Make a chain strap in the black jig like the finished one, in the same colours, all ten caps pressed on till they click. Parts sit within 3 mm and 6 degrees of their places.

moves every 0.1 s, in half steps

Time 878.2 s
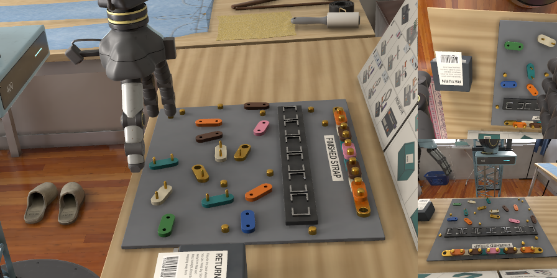C528 R464621492501600499507501600152t500408676i530590678m500590678r470590678e388481542

hold
Ri500503499r500503499
Ri500513494r500513494
Ri500521490r500521490
Ri500528482r500528482
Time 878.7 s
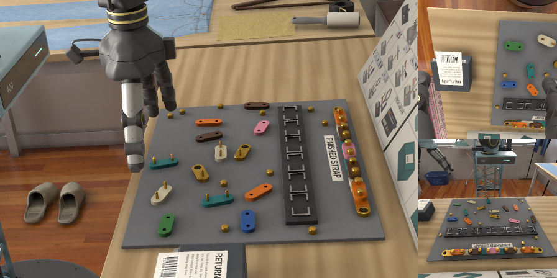C528 R464621492501600499507501600152t500408676i530606671m500590678r470606671e388481542

Ri500521485r500521485
Ri500512490r500512490
hold
Ri500508494r500508494
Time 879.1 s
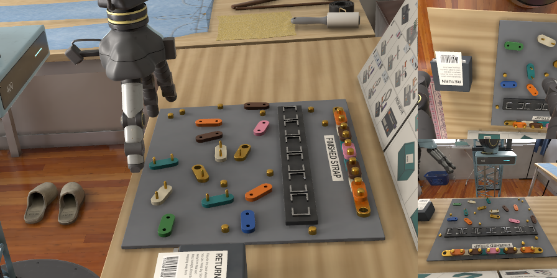C528 R464621492501600499507501600152t500407676i530618663m500590678r470618663e388481542

Ri500507494r500507494
R501502508500504500500t500504500m500497500
R505508519502508502500t500507500m500493500
R509512531502514502500t500510500m500490500
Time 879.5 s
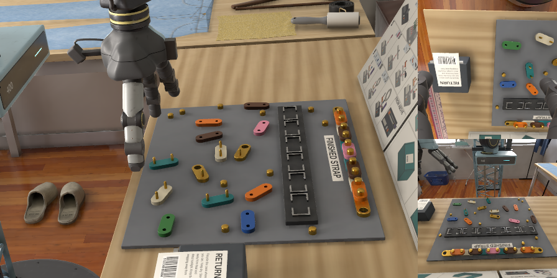C528 R465622494500600500511500599149t500412676i530624657m500585679r470624657e388481542

R511516539502518500500t500511500m500489500
R511516543500520500500t500510499m500489499
R511516543500520500500t500508499m500489499
R511516543502520500500t500507499m500490499
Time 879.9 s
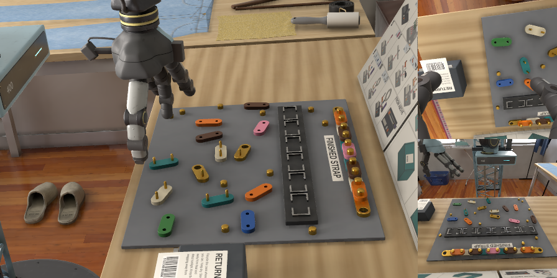C528 R467626503500600501525499597124t500424676i530625657m500571678r470625657e391480545

R509516541502522500500t500506500m500490500
R509516541502522500500t500507500m500489500
R511516543502520500500t500508500m500488500
R513516542502520498500t500508500m500488500
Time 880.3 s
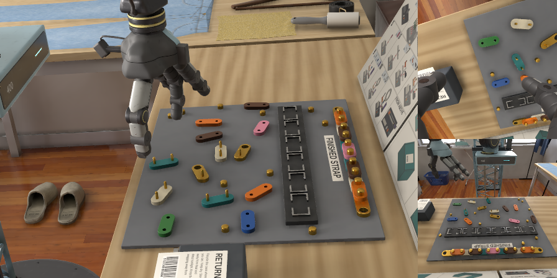C528 R469629512501600502540498592104t500431676i530625657m500558678r470625657e394480547

R511516543502522498500t500509500m500488500
R509518543502522500500t500509500m500488498
R511516543502520500500t500509500m500488492
R511516543502520500500t500509500m500488488
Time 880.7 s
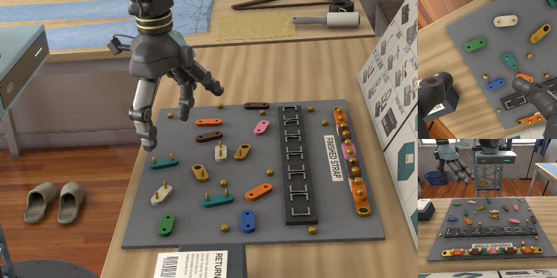C528 R472633521502600503554497584079t500440676i530625657m500543673r470625657e396480550

R509516543502522500500t500509500m500489485
R511518543500522498500t500509500m500490489
R511518543500520498500t500510497m500490494
R511516543502520500500t500511492m500490498
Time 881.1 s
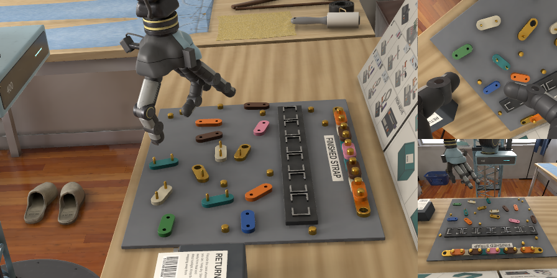C528 R474636530503600503566496575056t500451675i530625657m500530660r470625657e400481553

R509518541502520500500t500512487m500494500
R511520541502520498500t500511484m500495500
R511520541502520498500t500510488
R509520541502522500500t500509493
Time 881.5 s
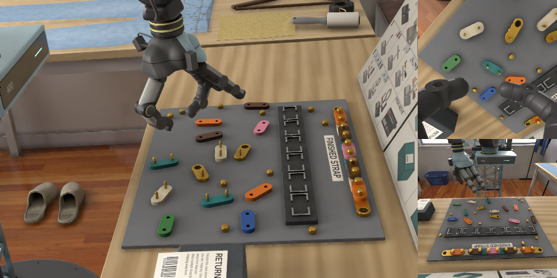C528 R476640538504600504577494564035t500465658i530625657m500524660r470625657e403481555

R509524539500522500500t500507498
R511524539500522498500t500506501
R510524537500520498500t500505501
R508526537502520498500t500503500m500498499
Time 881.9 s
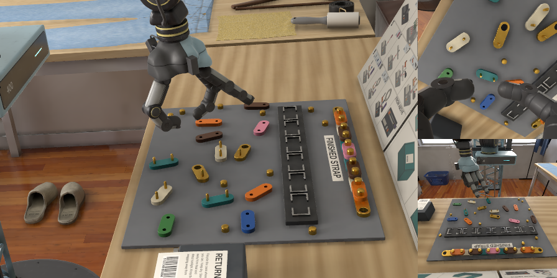C528 R479645546506600503586494551028t500472658i530625657m500524660r470625657e408482558

R508530537502520498500t500504498i500498502m500494497r500498502
R508532533500522498500t500502500i500500499m500500499r500500499
R507532531500522498500t500502499i500499501m500497499r500499501
R507534529502520498500t500500501i500501498m500503502r500501498
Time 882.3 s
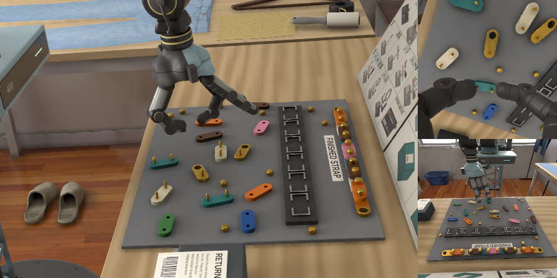C528 R480652553507600503593492537023t500474657i530622660m500521659r470622660e414485562

R507538527502520498500i500504496r500504496
R506542521500520500500i500503497r500503497
R503542520500522500500i500505496r500505496
R503542516500522498500m500501500
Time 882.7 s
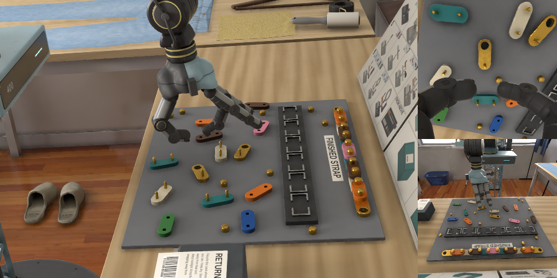C528 R482661557508600502597492522025t500474658i530623659m500523660r470623659e423489564

R502544512500520498500i500504497r500504497
R501546508500516498500i500501499r500501499
R501546504500510498500
R500542500
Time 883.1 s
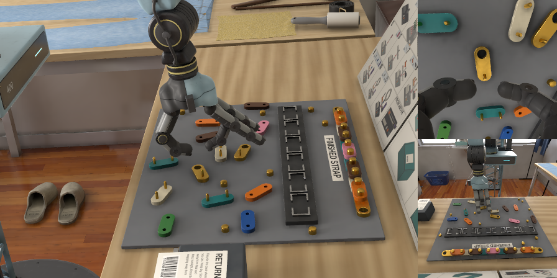C528 R482670559509600501599491513026t500474658i530624658m500523660r470624658e431494565

R500536500
R500524500
R500510500
R500502500
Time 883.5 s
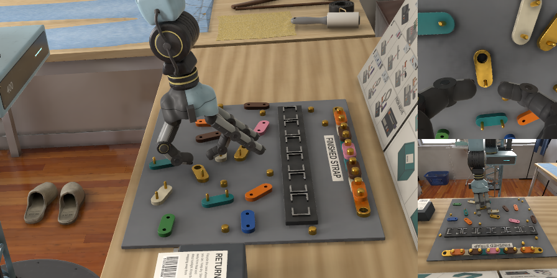C528 R482675559510600501599490513026t500474658i530623658m500523660r470623658e435498564

hold
hold
hold
R498510498
R498522498
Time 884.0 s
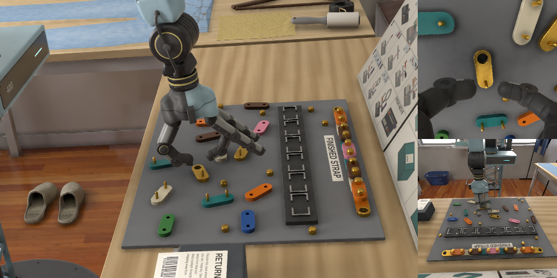C528 R482676559510600501599490513026t500474658i530623658m500523660r470623658e436498564

R498532498
R500534498500498500500
R500532500
R500526500
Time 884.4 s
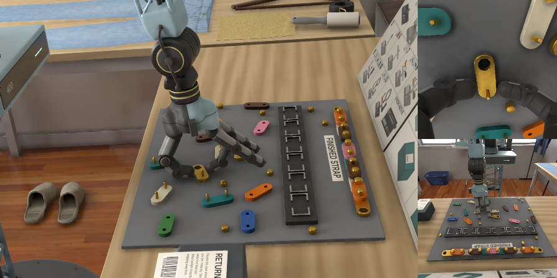C528 R482683558509600501599491514026t500474658i530623658m500523660r470623658e441503562

R498514500
hold
R500500500
hold
Rt500502500m500498500
Rt500505500m500495500
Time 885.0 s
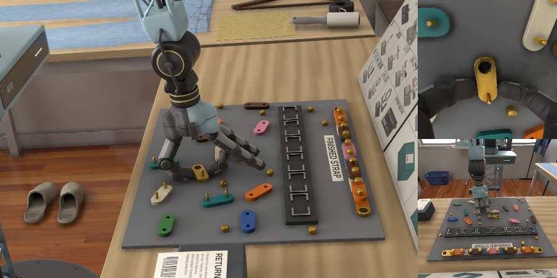C528 R482684559509600501599490514026t500474658i530623658m500523660r470623658e443504562

Rt500505500
Rt500504500m500495500
Rt500500499i500501499m500498498r500501499
Rt500501498i500499501m500495497r500499501
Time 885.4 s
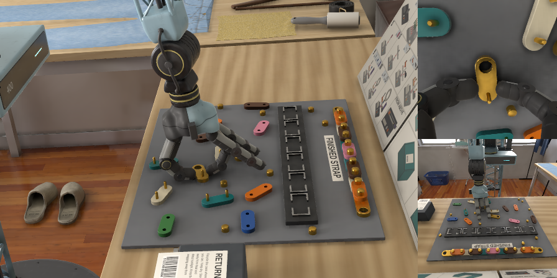C528 R482684559510600501599490514021t500477659i530623658m500521661r470623658e442504562

R500500500i500496503r500496503
R500494500t500503498i500495504m500495498r500495504
R500486500i500495504m500496499r500495504
R500474500500496500500t500503499i500493505m500496499r500493505
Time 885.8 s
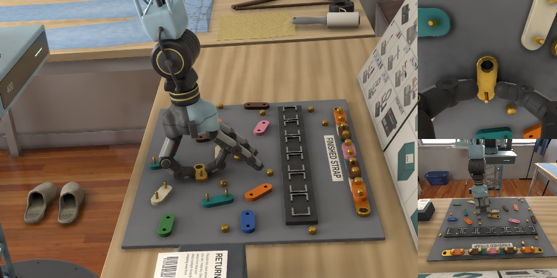C528 R482683559510600501599490514019t500477657i530618662m500519659r470618662e441503562

R500464500500490500500t500504499i500492506m500495499r500492506
R500458500500478500500t500505499i500492506m500494498r500492506
R500458500500466500500t500505498i500492505m500493497r500492505
R502460498502462500500t500506498i500493504m500492496r500493504
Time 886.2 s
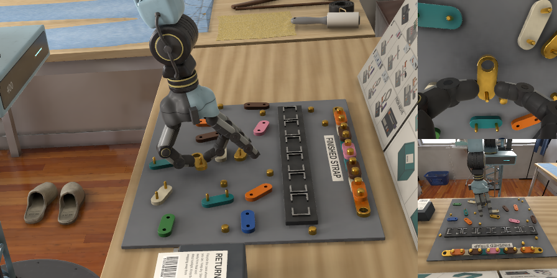C528 R482675559509600502595490528018t500477658i530610669m500519660r470610669e435498561

R502462498502460500500i500494503r500494503
R505462495502460500500i500493504r500493504
R507462495500462500500i500493504r500493504
R512464490502462500500
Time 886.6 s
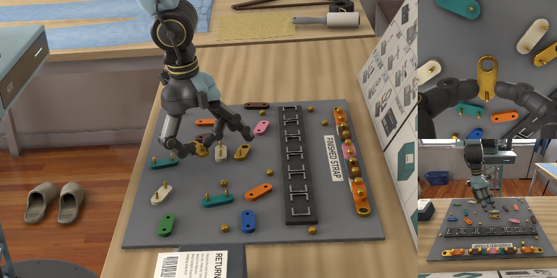C528 R482667558509599505584490554018t500478658i530601674m500519660r470601674e427494555

R516468487502462500500
R521474482502462500500
R525478481502460500500
R527486479502460500500i500498500r500498500
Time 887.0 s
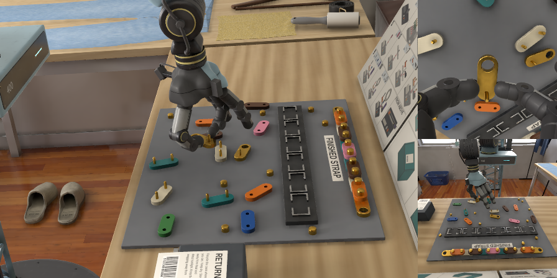C528 R486661555507599508565490575018t500478658i530598675m500519660r470598675e422493547

R530492477500462500500
R532496476500462500500
R533498478502462500500i500498501r500498501
R530500477502462500500
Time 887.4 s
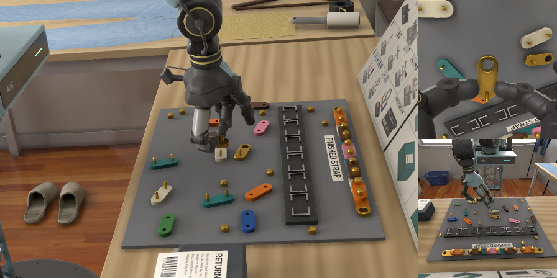C528 R493660550504599510542489590018t500478658i530596675m500519660r470596675e422497539

R530500477502462498500
R532500476502462498500
R532500476500462498500
R532500476500462500500
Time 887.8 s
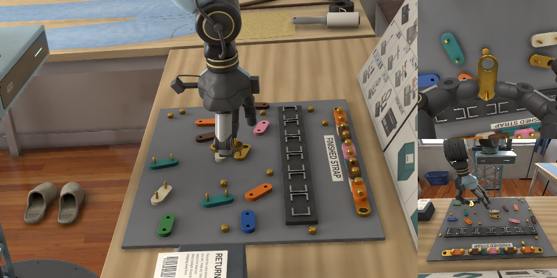C528 R499660545502599511515488598018t500478658i530594676m500519660r470594676e424503531

R531500479500460500500
R530500475500462500500
R530500477502462500500
R533500478502462500500
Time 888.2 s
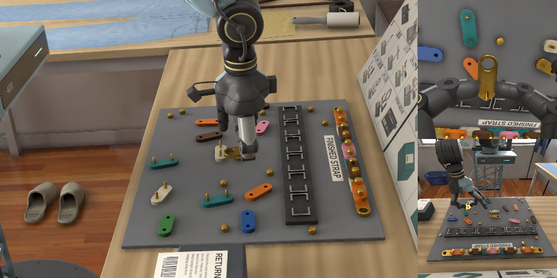C528 R505659540498599512487488598018t500478658i530594676m500519660r470594676e426509524

R532500476500462498500
R532500476500462498500
R533500478500460500500
R530500477500460500500
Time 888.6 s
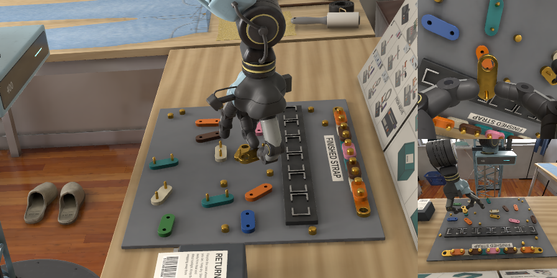C528 R512659535495599511460488591018t500478658i530594676m500519660r470594676e428516518

R530500477500462500500
R530500477500462500500
R532500476500462500500
R532502476500462500500
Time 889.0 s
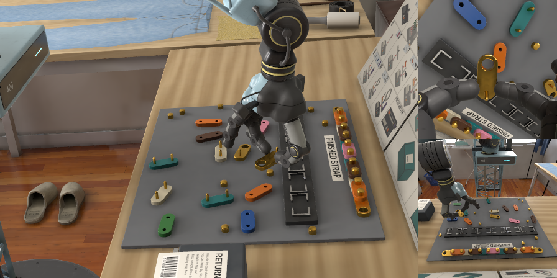C528 R519660530492599510436487576018t500478658i530594676m500519660r470594676e432523514

R531504479500462500500
R531508479500460500500
R529512481500460500500
R527518481500462500500
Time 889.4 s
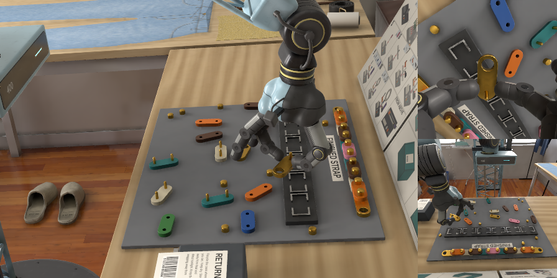C528 R525661526489599507417487555018t500478658i530594676m500519660r470594676e436530511

R524526484500462500500
R518532487500462500500
R513534492500462500500
R508536497500462498500
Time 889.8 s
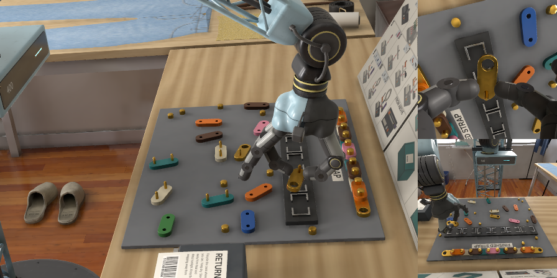C528 R529667523487599504406486530018t500478658i530594676m500519660r470594676e440538509

R506536497500462498500
R502538500500470500500
R500534500500480500500
R500524502500490500500
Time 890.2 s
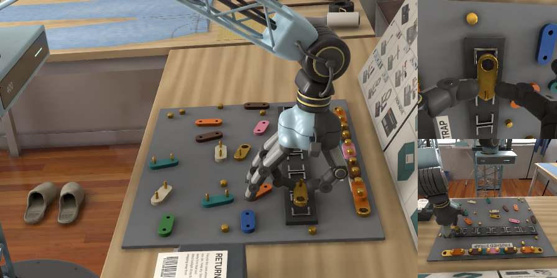C528 R529675522486599502401486508018t500478658i530594676m500519660r470594676e443544508

R498510500
hold
hold
hold
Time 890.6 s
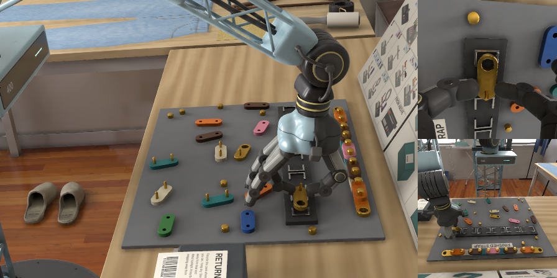C528 R529676522486599501401486507018t500478658i530594676m500519660r470594676e443545508

R498504502500498500500
R499508506500496500500
R499512506
R500512502
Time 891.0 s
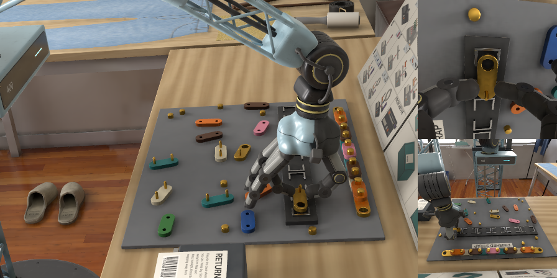C528 R529678523486599501401486505018t500478658i530594676m500519660r470594676e443545508

R501510496
R503506493
R502504498
R500506500
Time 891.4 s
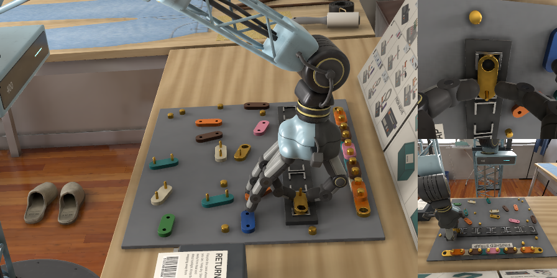C528 R529679522486599501401486505018t500478658i530594676m500519660r470594676e444547508

hold
R498504502
hold
hold
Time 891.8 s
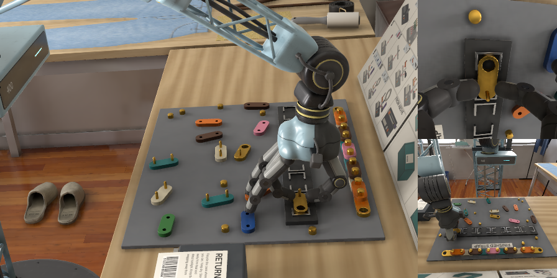C528 R529680522486599501401486505018t500478658i530594676m500520661r470594676e444547508

R500502500
hold
Rt500504498m500493497
Rt500501499m500498499
